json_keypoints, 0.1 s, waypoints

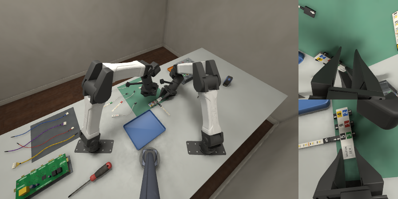R 379 -72 15, -39 52 -76, 80 60 0, 25. L 396 35 36, 7 -19 -98, 96 -25 11, 28. Camera -87 1 634, 59 1 -81, 2 -100 0
{"right": {"points": [425.5, -134.3, 106.9, 361.2, -85.5, 15.3, 397.2, -58.7, 15.3]}, "left": {"points": [388.5, 57.5, 153.8, 419.6, 29.0, 38.9, 373.1, 41.2, 33.5]}}

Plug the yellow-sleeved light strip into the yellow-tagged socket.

{"right": {"points": [425.8, -134.3, 106.8, 364.8, -82.9, 15.5, 392.8, -61.6, 15.6]}, "left": {"points": [436.6, 66.0, 150.6, 486.8, 44.9, 40.9, 440.1, 36.6, 31.8]}}
